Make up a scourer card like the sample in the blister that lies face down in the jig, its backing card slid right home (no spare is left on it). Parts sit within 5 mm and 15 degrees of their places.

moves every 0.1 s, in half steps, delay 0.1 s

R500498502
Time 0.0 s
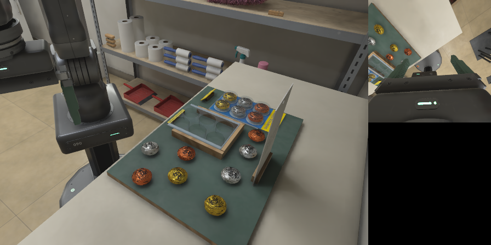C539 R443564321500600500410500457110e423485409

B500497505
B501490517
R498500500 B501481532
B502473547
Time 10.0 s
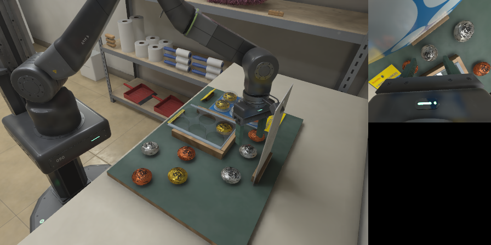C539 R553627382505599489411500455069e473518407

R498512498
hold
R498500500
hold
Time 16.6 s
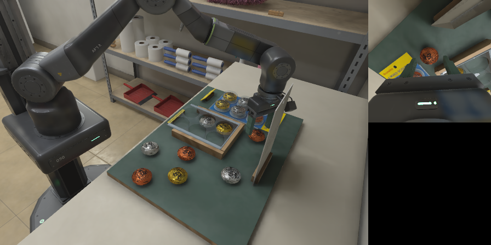C539 R564630400500600500410500455070e482529413

R498532500
R500528502
R498516502
R498504500
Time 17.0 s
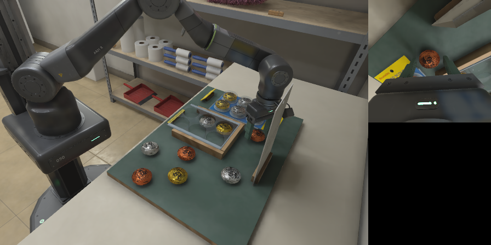C539 R564636400500600500410500455070e484532413

hold
R498498500500502500480
hold
hold
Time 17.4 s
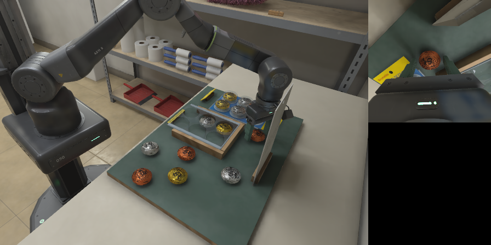C539 R564637400500600500410500456070e485533413

hold
hold
hold
R498492500
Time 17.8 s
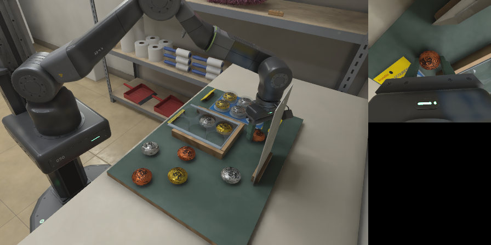C539 R564637400500600500410500456053e485533413

R498474500500500498495
R496454500
R484434504
R472428512500498500500
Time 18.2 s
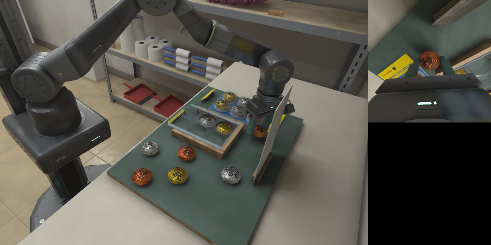C539 R564631400500600500410500456053e483530413

R446450525500494502500
R422482537500488502500
R406496545500480500500
R398498547500472500500
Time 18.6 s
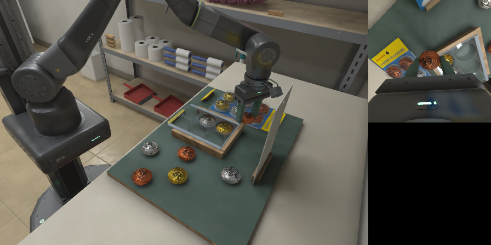C539 R551623406500600500413500450053e473518416

R397498549500468500500
R396498547500468500500
R396498547500468502500
R398500547500468502500
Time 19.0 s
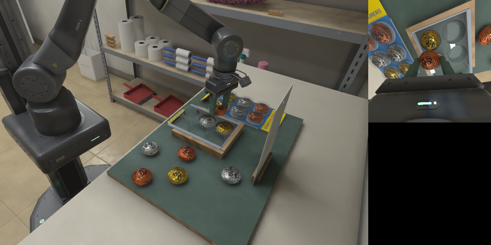C539 R529623416501600500427500431053e459506420

R408508545500470500500
R420518537502474500500
R448530523502484502500
R478534510500494502500
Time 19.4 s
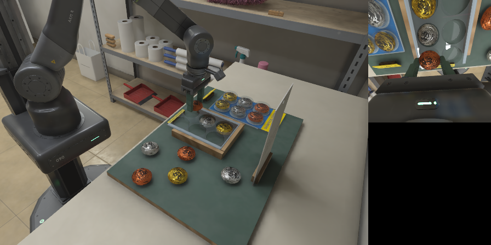C539 R510626424500600500443500418053e448499424

R494524502
R498512500
hold
R498500498
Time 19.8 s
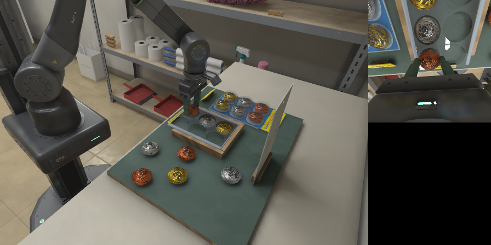C539 R509630425500600500444500417053e450500426

hold
hold
R498498500500500498513
hold
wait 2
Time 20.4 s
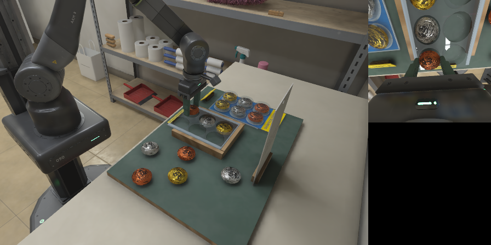C539 R509630425500600500444500417053e450500426

hold
hold
R498496498
R498480494500498500500
R496464482500498500503
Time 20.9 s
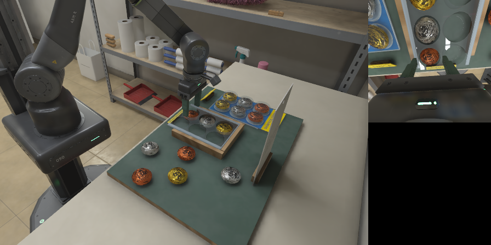C539 R509630425500600500444500417066e450500426

R489464452500496500500
R483474422500492500500
R481488402500488500500
R481496396500488500500
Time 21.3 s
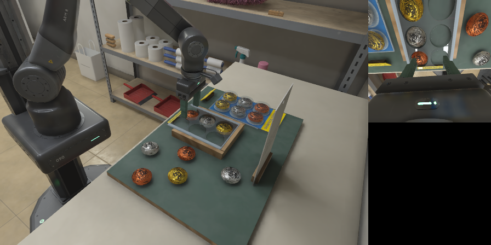C539 R507623410501600500450500414069e444496417

R479500394500490500500
R477498392500488500500
R479498392498488500500
R479498392498488500500
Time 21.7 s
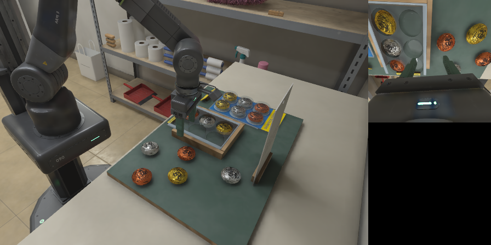C539 R503623389501600501456501410069e444495409

R479500394498488500500
R479502394500490500500
R481508400500490500500
R483516412498490500500
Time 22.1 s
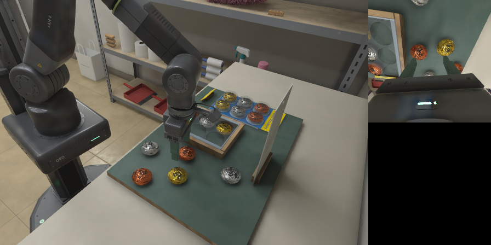C539 R499624366501600501464501407069e444496398

R487526442
R494528474498498500500
R498520494
R498510500
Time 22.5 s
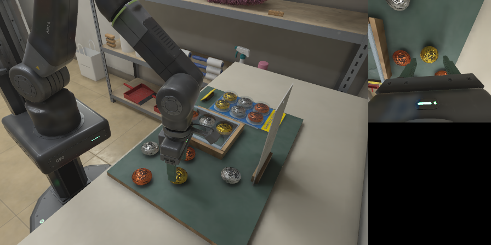C539 R498629356500600501468501405069e448500391

hold
hold
hold
R498512500
R498526500
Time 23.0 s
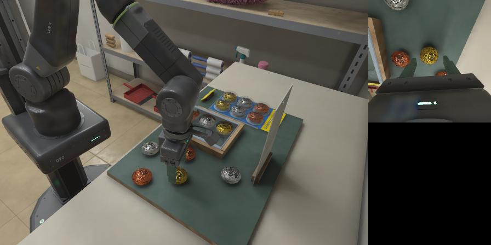C539 R498630356500600500468500405069e449500390

R498532502
R498530502
R498518502
hold
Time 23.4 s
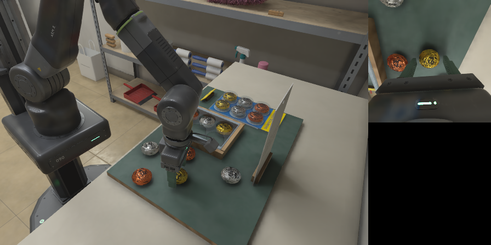C539 R498636356500600500468500405069e453503389

hold
R498498500500500500480
hold
hold
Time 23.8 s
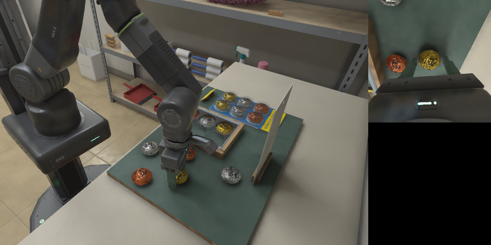C539 R498637356500600500468500405069e454504389

hold
hold
hold
R498494500
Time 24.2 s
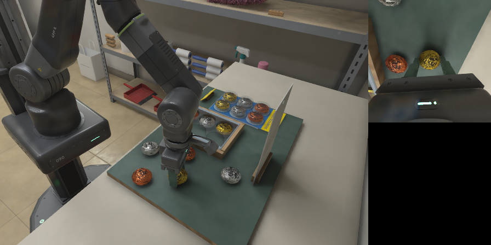C539 R498637356500600500468500405054e454504389

R498478500500500500494
R498458502500498500500
R508440512500494500500
R520432528500488500500
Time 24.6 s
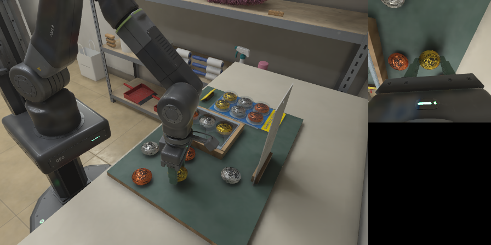C539 R498631356500600500469500405054e449500391

R541450552500480500500
R559476569500472500500
R567494577500468500500
R567498579500466500500
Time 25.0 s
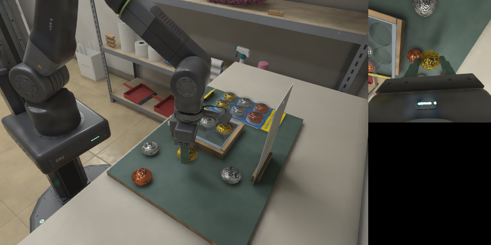C539 R506623366500600500482500402054e448499397

R567500581502466500500
R565500579502466500500
R557512569500470498500
R547524556500476498500
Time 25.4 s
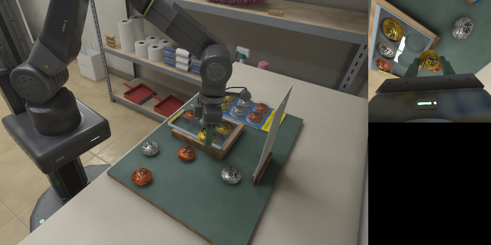C539 R521623384499600500508500400054e455502405

R526532534502486498500
R510530512
R500520502500498500500
R498510500
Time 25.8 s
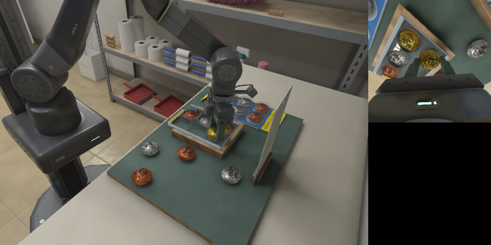C539 R528630392500600500519500402054e463508409

hold
R496498500
hold
hold
R498498500500500498512
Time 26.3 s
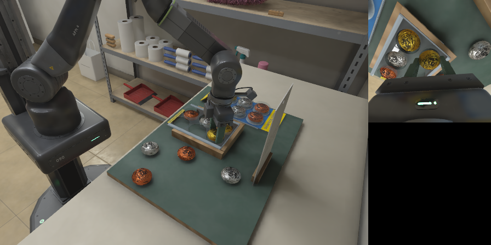C539 R528631392500600500520500402054e463508409

hold
hold
hold
R498496498
R494482498
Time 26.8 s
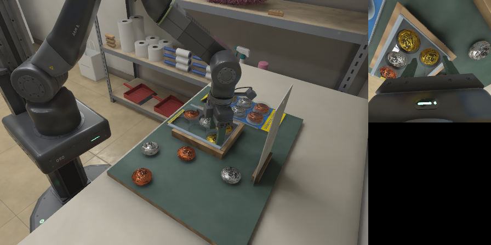C539 R528631392500600500520500402066e463508409

R486466494500498500503
R464464480500490500500
R442470467500482500500
R424484457500478500500
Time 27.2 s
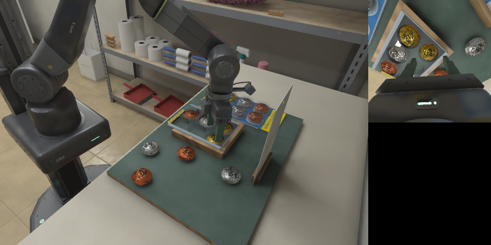C539 R524625390500600500523500403069e458504408

R418496455500476500500
R426512457500478500500
R438524465500482500500
R462528478500488500500
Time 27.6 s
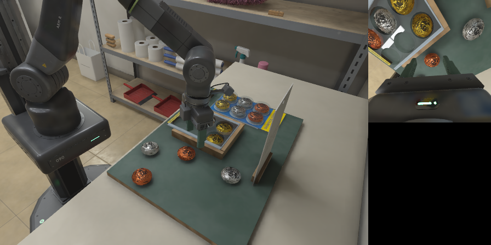C539 R509624380501600500539500408069e449498403

R482522492
R494514498
R498508500
hold
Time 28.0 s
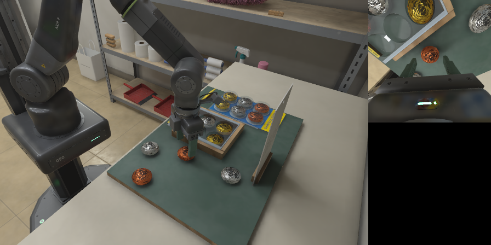C539 R504629377501600501544500410069e450499402

hold
hold
R498512500
R500526500
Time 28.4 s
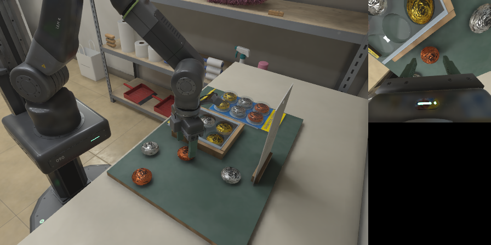C539 R504630377501600500544500410069e450499402

R500532500500500502500
R500530500
R500518500
hold
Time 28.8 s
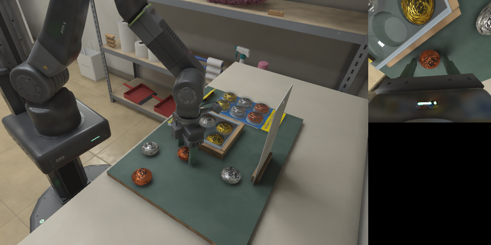C539 R504637377499600500544501410069e455503401

hold
R498498500500500500481
hold
hold
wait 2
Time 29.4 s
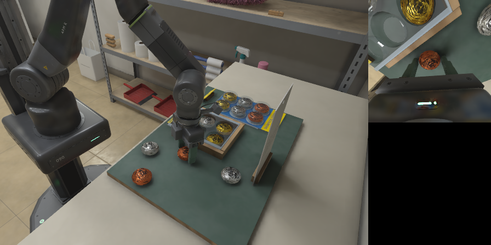C539 R504637377499600500544501410053e456503401

hold
R498496500
R498478500500500498495
R496458502
R494438516500496500500
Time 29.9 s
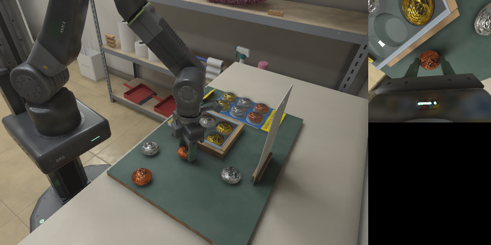C539 R504634377500600500544500410053e455502401

R494430534500492500500
R491450564500486500500
R487478590500480500500
R487494602500476500500
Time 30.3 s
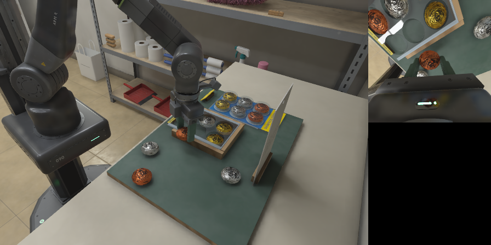C539 R503623388500600500551500414053e445496406

R487500602500476500500
R487516586500482500500
R489532566502486500500
R494536536502492500500
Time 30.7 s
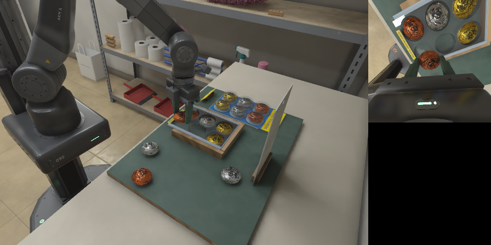C539 R500625408500600499564499423053e442494416

R498532512
R498522500
R498510500
R498502500
